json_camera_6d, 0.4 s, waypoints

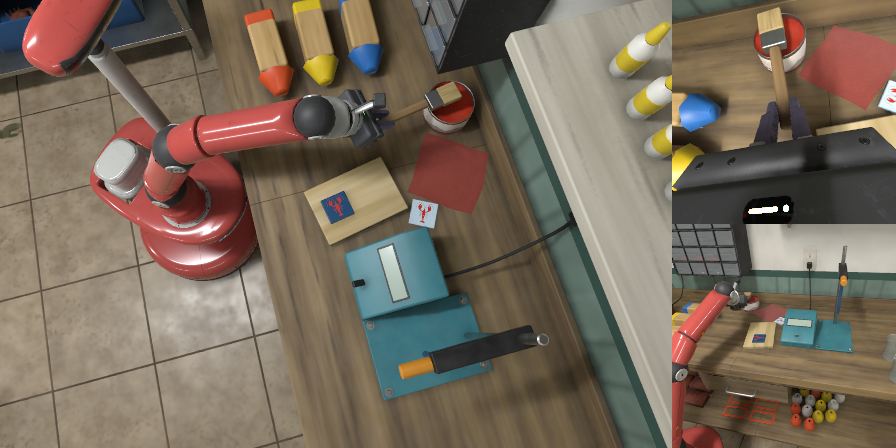R 108 -227 980, 66 -15 74, 42 88 -20, 17. Camera 1866, -1 -23 -97
{"arm": {"position": [0.108, -0.227, 0.980], "rotation": [0.622, -0.442, -0.646, 0.425, 0.884, -0.195], "gripper": 0.017}}

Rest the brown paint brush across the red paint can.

{"arm": {"position": [0.146, -0.250, 0.992], "rotation": [0.630, -0.400, -0.665, 0.355, 0.911, -0.211], "gripper": 0.000}}
